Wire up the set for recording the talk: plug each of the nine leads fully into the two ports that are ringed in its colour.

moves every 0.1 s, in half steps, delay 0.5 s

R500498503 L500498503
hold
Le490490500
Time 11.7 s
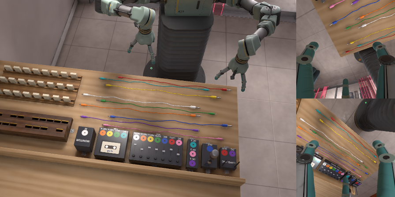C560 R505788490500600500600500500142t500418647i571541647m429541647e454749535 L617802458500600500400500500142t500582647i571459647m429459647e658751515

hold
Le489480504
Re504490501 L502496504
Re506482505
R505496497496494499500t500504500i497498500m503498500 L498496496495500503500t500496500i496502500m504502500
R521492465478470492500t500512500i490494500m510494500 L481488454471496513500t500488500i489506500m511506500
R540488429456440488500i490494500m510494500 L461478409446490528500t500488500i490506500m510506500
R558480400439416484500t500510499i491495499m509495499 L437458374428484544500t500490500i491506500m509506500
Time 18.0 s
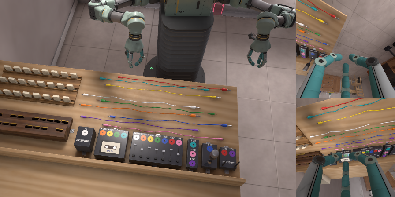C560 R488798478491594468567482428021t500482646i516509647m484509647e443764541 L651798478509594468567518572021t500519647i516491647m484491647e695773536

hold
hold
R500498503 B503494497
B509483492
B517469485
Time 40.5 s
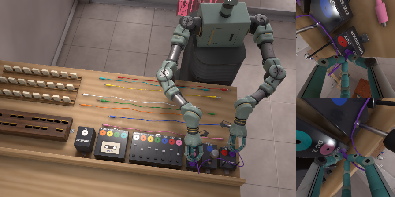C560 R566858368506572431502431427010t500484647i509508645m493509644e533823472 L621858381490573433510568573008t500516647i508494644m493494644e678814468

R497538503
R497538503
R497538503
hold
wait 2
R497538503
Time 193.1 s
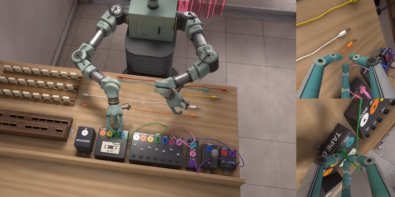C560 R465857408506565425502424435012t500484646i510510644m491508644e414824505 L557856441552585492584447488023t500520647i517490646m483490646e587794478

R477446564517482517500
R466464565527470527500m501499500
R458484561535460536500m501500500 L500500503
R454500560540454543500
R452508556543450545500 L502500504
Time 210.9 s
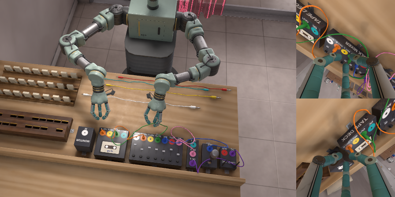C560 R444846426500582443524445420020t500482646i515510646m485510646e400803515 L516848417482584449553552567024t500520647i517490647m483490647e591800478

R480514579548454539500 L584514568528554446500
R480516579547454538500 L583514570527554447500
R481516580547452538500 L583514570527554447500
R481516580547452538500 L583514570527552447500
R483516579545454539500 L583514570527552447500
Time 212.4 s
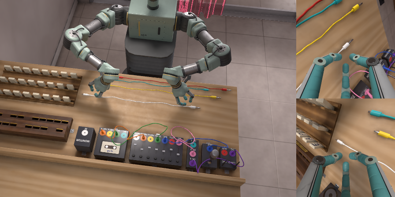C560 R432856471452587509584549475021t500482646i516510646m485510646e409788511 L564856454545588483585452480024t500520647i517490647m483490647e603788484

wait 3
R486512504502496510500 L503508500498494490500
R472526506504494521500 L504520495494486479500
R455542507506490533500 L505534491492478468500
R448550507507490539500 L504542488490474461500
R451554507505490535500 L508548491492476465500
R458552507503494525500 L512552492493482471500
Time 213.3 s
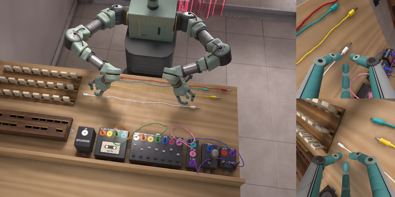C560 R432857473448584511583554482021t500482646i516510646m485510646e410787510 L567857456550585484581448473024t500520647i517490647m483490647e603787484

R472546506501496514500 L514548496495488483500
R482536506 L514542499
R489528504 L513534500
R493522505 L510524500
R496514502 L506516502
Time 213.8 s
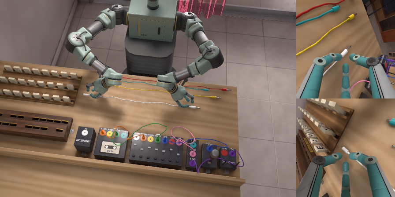C560 R425863474434574511573567488021t500482646i516510646m485510646e413791507 L568862455564575487574434484024t500520647i517490647m483490647e589788480

Lm500499500
Ri501502501m499502501 Lm500498500
Li501497501m500497500
Ri501504502m498503502 Lm500496501
Rm498504502 Li501496502m500495501
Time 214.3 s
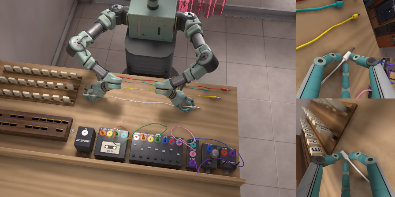C560 R419871475428568510568573490020t500482646i516509646m485509646e413797506 L571871454572568490568427491023t500520647i517491646m483491647e585793478

Ri501505502m497505503 Li482508492m517507493
Ri502506502 Li482508491m519508491
Rm497506503
Ri502507502m496507503 Li489503495m511503495
Ri502508502 Li489501495m510501495
Rm495508503 Lt500499499
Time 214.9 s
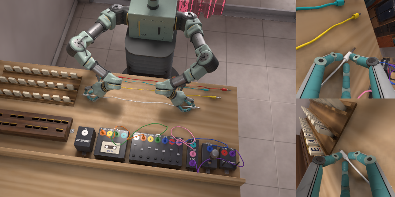C560 R419872475428568510568573490018t500482646i515506646m485507645e413798506 L571872454572568490568427491021t500520647i516493646m484493646e585794477

Ri502509502 Lt500499500
Rm494508503
Rm494509503
Ri502510502m493509503
hold
Ri502510503
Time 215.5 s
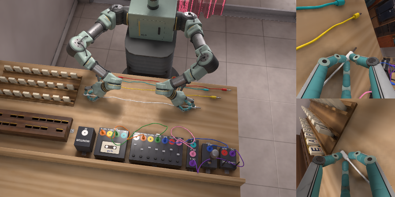C560 R419872475428568510568573490018t500482646i516507646m486507646e413798506 L571873454572568490568427491009t500519647i508499643m491498643e585794477

Ri502510503m492509504
Ri503511503m492510504
Ri503511503
Rm492510504
Ri503511503
Ri503512503m491510504 L497498500
Ri504512503
Rm491511504
hold
Rm490511504
Ri504513503
Rt500503501i492497500m505498501
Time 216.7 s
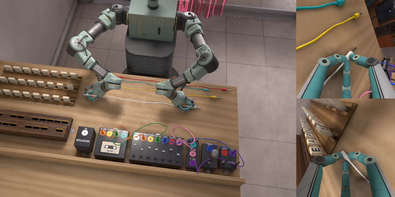C560 R419871475428568510567573490019t500482646i515508646m485508646e413797506 L571872454572568490568427491008t500519647i508499643m491498643e585794477

Rt500503500i481490489m519489489
Rm518490490
Ri488494493m513495493
Ri489498495m511500496
hold
Rt500501500i488497494
hold
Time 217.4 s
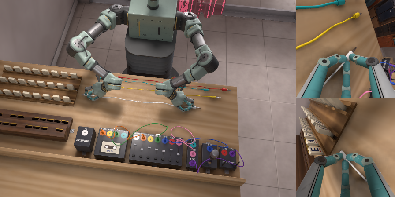C560 R419873475428568510568573491007t500484647i508503644m491503644e413798506 L571873454572568490568427491008t500519647i508499643m491498643e585794477

hold
hold
R510468500494506495500 L493470502498498506500
R518438497489512488500e494462513 L483444502494494513500e512468510
R522408482476522478500e483446525 L459416493490488528500e517450517
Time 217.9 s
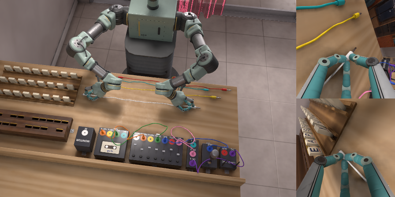C560 R419873475428568510568573490006t500485647i508501644m491502644e412798506 L571872454572568490568427491008t500519647i508499643m491498643e585794477

R521400468467530468500 L439406484487482541500e519450518
R513404449459538459500 L416408468486476553500e516460515
R509412435455542453500 L402416456483472559500e508476509
R502420427454544452500 L394426447482470563500
R502424424451544452500 L392430446480470566500
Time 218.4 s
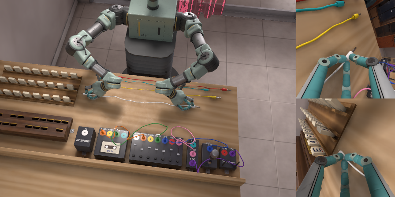C560 R421868474430571510569570486005t500485647i508501644m491502644e412795507 L569868453570571490570429493008t500519647i508499643m491498643e586792478

R501424426451544452500 L392432446480470566500
R502424427451546452500 L392432446479470568500
R504424428451546452500 L392432446480470566500
R504426428451546452500 L392432446479470568500
R504428428451544452500 L392434446480470566500
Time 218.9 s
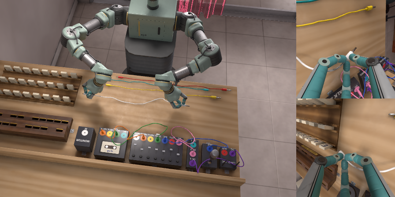C560 R423851463454589503577541451005t500485647i508501644m491502644e406788514 L551853447542590492590459512008t500519647i508499643m491498643e589784481

R502428427451544452500 L392436449480470566500
R502428427451544452500 L392436449480470566500
R504428428449544451500 L391436447479472568500
R505428430449544451500 L392438443479472568500
R505432427451544452500 L395444436478472565500
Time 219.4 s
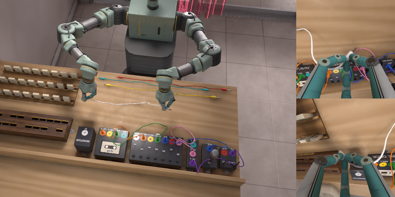C560 R424838448482597482562497422005t500485647i508501644m491502644e400787519 L529840436502599484594504534008t500519647i508499643m491498643e589784481

R502446409456540456500 L409466418483476553500
R499468391462534464500 L429494404487482538500
R496506384473524476500 L454528401492490522500
R494542390 L473556409496496512500
R494570418 L489576434
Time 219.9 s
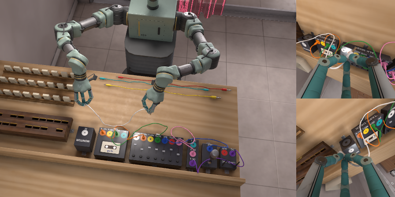C560 R425824433502588453529454416005t500485647i508501644m491502644e396789523 L506828425464588469574547548008t500519647i508499643m491498643e587788479

R497586446 L496586461
R499588473497500500500 L500584482
R502580488 L501572493
R500556497 L501548498
L502526501
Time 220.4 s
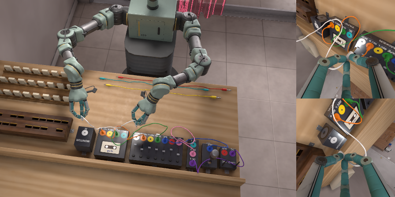C560 R424822411507576435503435424005t500485647i508501644m491502644e400794517 L493830407450576460557565551008t500519647i508499643m491498643e577797476

R503508503 L503508503
hold
hold
hold
hold
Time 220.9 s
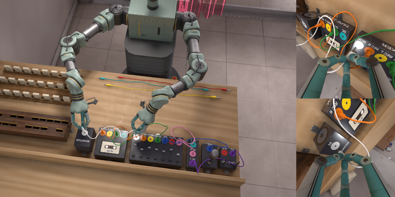C560 R423838406507575434503434425005t500485647i508501644m491502644e402804513 L492844402449576459557565550008t500519647i508499643m491498643e574807474

hold
R504496501 L503496505
hold
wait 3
R503506505497498497500 L504506501499498502500
R502514507493498497500 L507514501
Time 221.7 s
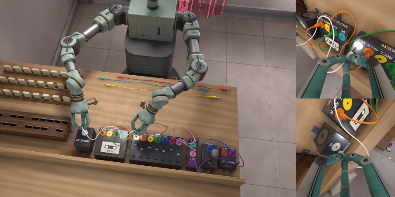C560 R423839406507575434503434425005t500485647i508501644m491502644e402805513 L492845402449576459557565550008t500519647i508499643m491498643e574808474

R502518507 L507516501497498503500
R502514504 L503510503499498502500
R500508500498498499500 L503506503
R498504499 L502508504
R500504500 L502512504
R503504505 L505512504
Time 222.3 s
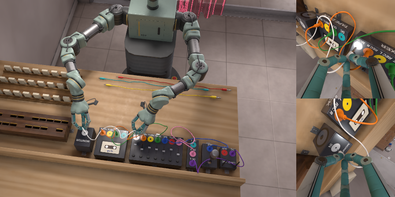C560 R424839406508574433502433426005t500485647i508501644m491502644e402806513 L493846403449575458556566550008t500519647i508499643m491498643e575809474

L505508504
R502502507
hold
hold
hold
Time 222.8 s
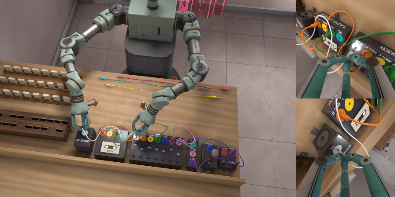C560 R423842405510573432503431427005t500485647i508501644m491502644e401808514 L493848402449575458556566550008t500519647i508499643m491498643e576811474

R503506503e505500497 L502504501
R503510503 L502510501
R503510503 L500518503
L500520503
R500504503 L502520504
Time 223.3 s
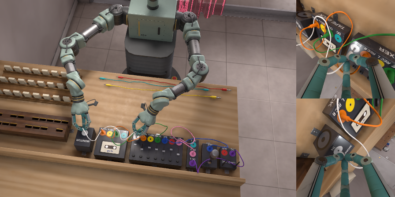C560 R424843406510572432503431427005t500485647i508501644m491502644e400808514 L493850403449575458555566550008t500519647i508499643m491498643e576811474

L505522504
R500510503 L505524504
R500516503 L505526504
R502522504 L505528504
R500526503 L505532504i489504494
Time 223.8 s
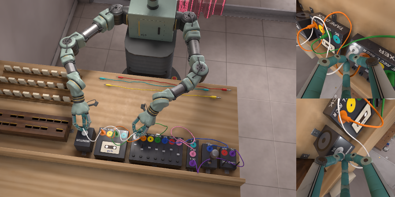C560 R424844406510572432503431428005t500485647i508501644m491503645e400808515 L493852403449575457555566550008t500519647i508498643m491498643e576813474

R500528503i488495493 L505532504m511505494
R499528504m511496494 L505532504e497514500
R501526506 L505526504e496510499
R500526503m511494494 Le497506500
Ri489491492
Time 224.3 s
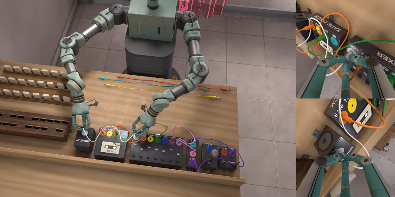C560 R424845406510572431502431428006t500485647i508503644m491504645e400809515 L494855403449574457555567550010t500519647i508496643m491495644e577815475

hold
hold
hold
R501508498t500496500i510504502m492502502 L501508498t500501499i510496503m491498502
R501496496i511505503m490503502 L500496497t500501500i512496504m489497503
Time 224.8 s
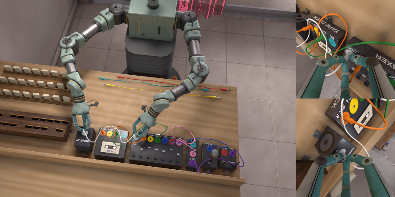C560 R424846407510571430502430429008t500485647i508506645m491507645e399810515 L494857403448574456555568550012t500519647i508494644m491493644e578816475

R501488498t500497500i512505503m489502502 L500484500i513496504m488497503
R502474504m493501501 L505470507i509497502m491497502
R500460523i501500500m499500500e492476507 L518454519i501500500
R500452538i497499499m502500500 L532442531i497501499m497499501
R504442555503494505500i496498499m503499500 L553438543502506491500i496501499m499500501
R513444573511488512500 L576446559505512481500i497501499m501501500
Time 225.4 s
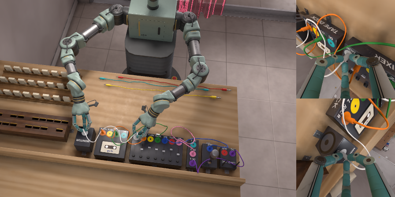C560 R423847407510572431503431428017t500482647i514508646m487509646e399811515 L494858403449575457555567550019t500519646i514491646m486491645e577816475

R529462588522474523500 L600466573511520468500m504502499
R546488602532464534500 L617486587514526457500m505502499
R557512611538454539500 L629502595516528451500i499500500m504501499
R562524614542452544500 L634510598516530449500
R563528616543450542500 L637514598517532447500
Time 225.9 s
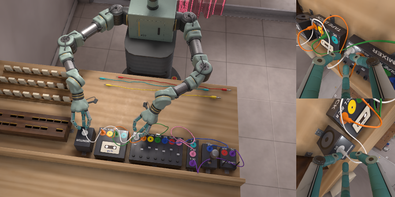C560 R423841410510573432503431427023t500481647i517510647m482510647e397806518 L497850406449575458556566550029t500520647i519490647m478488648e582810475

R564528614543450545500 L635514600518532445500
R564528614544450544500 L635514600518532445500
R564528614543448545500 L635514600518532445500
R564530614544450544500 L635514600518532445500
R564530614544450544500 L635514600518532445500
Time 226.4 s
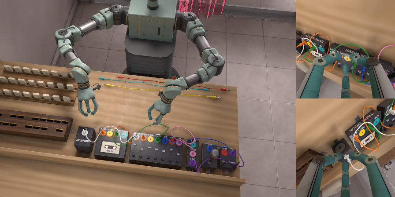C560 R431839429507586449532450420021t500481647i516509646m484509647e395799521 L519848422466589470578545544024t500520647i517490647m482490647e598801479

R564530614544450544500 L634514598517532444500
R564530614543450545500 L633516600517532444500
R564530614542450544500 L633516600517532444500
R564530614542450544500 L633516600518532445500
R560530610541454541500 L626514595517530447500
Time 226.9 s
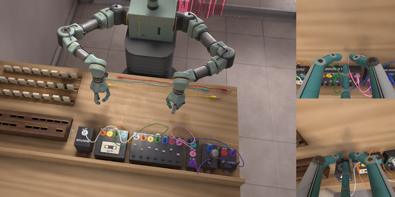C560 R442845449495596474566483426021t500481647i516509646m484509647e400791518 L544851438492598483594513530024t500520647i517490647m483490647e610794486

R556528602538456539500 L616514589516528451500
R546522586532464531500 L594512574513522459500
R535516567524472525500 L574508558511518468500
R519510544516482515500 L545504537
L522500520
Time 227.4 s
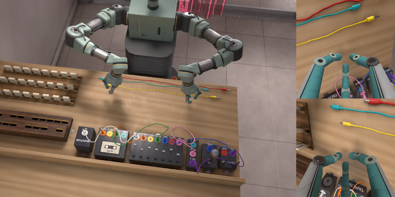C560 R456852474468595498586528457021t500481647i516509646m484509647e414782510 L574854459528596491596472506024t500520647i517490647m483490647e621788494

hold
R499498504
hold
hold
hold
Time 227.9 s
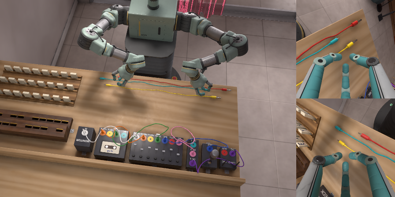C560 R465856490449585507584552486021t500481647i516509646m484509647e432777502 L593857472551586492585449489024t500520647i517490647m483490647e627786499

R499498502
R497500500 L496496502
hold
R496500502
hold
hold
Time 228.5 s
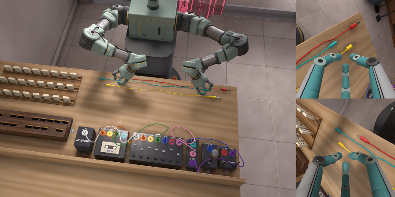C560 R465856491447585507584553489021t500481647i516509646m484509647e434777502 L594857473552585493584447488024t500520647i517490647m483490647e627786500

hold
R480514502501500514500 L511514499498500483500
R462534505502500530500 L525532495497498469500
R447554506504500542500 L539552493496498458500
R442562507504500542500 L543560491494498457500
R449562505503500531500e531550474 L539562493496498466500
R462556505500500518500e509556479 L531556497
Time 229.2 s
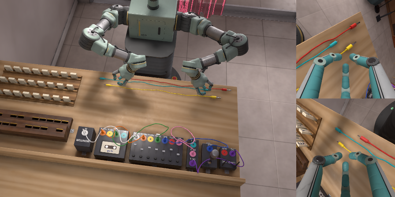C560 R465856491447585507584553489021t500481647i516509646m484509647e433777502 L594857473552585493584447488024t500520647i517490647m483490647e627786499

R475546505 L520544501
R485534506 L512532502
R492520504 L506518502
R496508502500500500500 L502508501
Rm500502500
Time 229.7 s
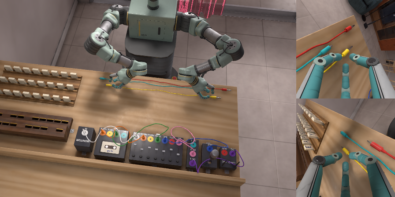C560 R457864492432572510572569490021t500481647i516509646m484509647e441782498 L600864471568572491572431491024t500520647i517490647m483490647e619789492

Ri501503501
Rm500504500 Li501496501m500497501
Lm499496501
Ri501504502m499505501 Li482508492m518508492
Ri502505502 Lt500499500i481508491m519508491
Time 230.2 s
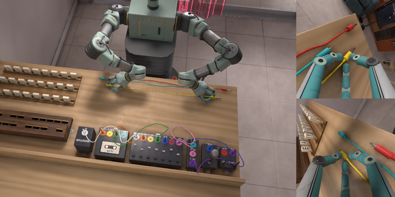C560 R453872492428568510568573490019t500481647i515507646m484507646e440788496 L604872471573568491568427492022t500520647i516492646m483492646e618794491

Rm499505502
R497502503i502506502m499506502 Li489503495m510503495
Ri502507502 Li490501496m510501496
Rm498507502
Ri502507502 Lm510501495
Ri502508502
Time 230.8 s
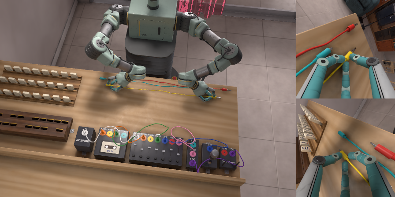C560 R453872492428568510568573490019t500481647i515507646m485507646e440789496 L604873471573568491568427492009t500520647i508497643m492497643e619794491

Rm498507502
Ri502509502m498508502
hold
Rm498508503
Ri503509502
Ri503510502m497509503
Rt500503500i490496499m510495499
Ri481490490m520489487
Rm519490487
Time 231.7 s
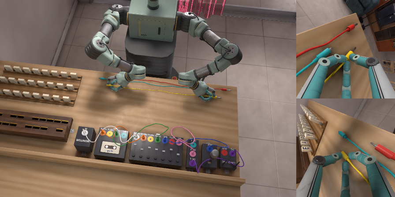C560 R453872492427568510567573490019t500481647i516508646m485508646e440788496 L604872471573568491568427492008t500519647i508499643m492499643e619794491

Ri487494492m514493489
Ri488499494m513498493
Rt500502499m512499494
Rm511500495
Ri487498494
Rt500502500i487498493
hold
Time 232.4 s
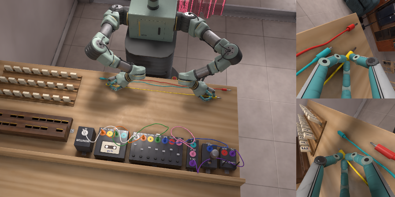C560 R452872492428568510568573490006t500484647i509501643m493500642e440789496 L604872471573568491568427491008t500519647i508499643m492499643e619794491

hold
hold
hold
hold
hold
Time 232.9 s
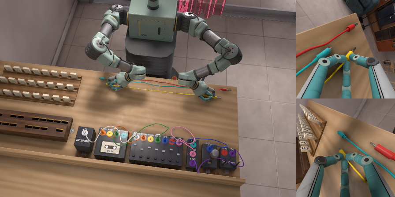C560 R453872492428568510568573490005t500486646i509502644m493501642e440789496 L604872471573568491568427492008t500519647i508499643m492499643e619794491

R496498502
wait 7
R507470501497504495500 L490466502498496506500
R514440496490508487500 L474434500495492516500e512462520
R519412474481516472500 L445408482489486532500
R516402449472522459500 L415400462483480546500
R509408422465528448500e397466551 L387406436482474557500
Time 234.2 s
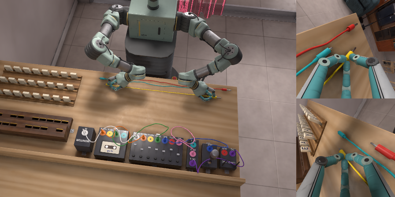C560 R452872492428568510568573490004t500486646i509502644m493501642e440789496 L604872471573568491568427492008t500519647i508499643m492498643e619794491

R503416402461530443500 L368414418480470563500
R497426392460532439500 L360420409479468568500
R495430388458532440500 L359426407477468569500
R494430390457532439500 L359426407477468569500
R496430391458532440500 L358428408476470571500
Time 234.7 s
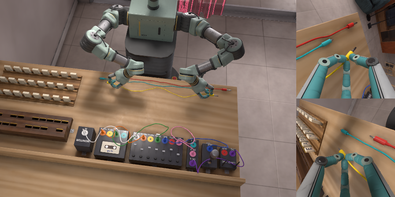C560 R455860488439579508576561477004t500486646i509502644m493501642e435780500 L596860468561579492579439501008t500519647i508499643m492499643e621787494

R496430391457532439500 L358428408476470571500
R496434391457532439500 L358430408476468571500
R496434391457532439500 L361430408476468571500
R496436391458532438500 L360432409476468571500
R497434389458534438500 L360432409476468571500
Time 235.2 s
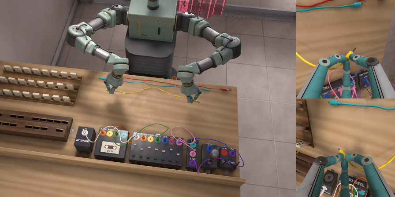C560 R456847466475596493584518449004t500486646i509502644m493501642e415780510 L567846450522597490595481525008t500519647i508499643m492499643e616783492

R498440388458532440500 L362436406477468569500
R494454377463530447500 L371450395480472563500
R493478368468524456500 L390470385483476553500
R491514372479516472500 L419508380487484536500
R491546384487508484500 L450542384491490521500
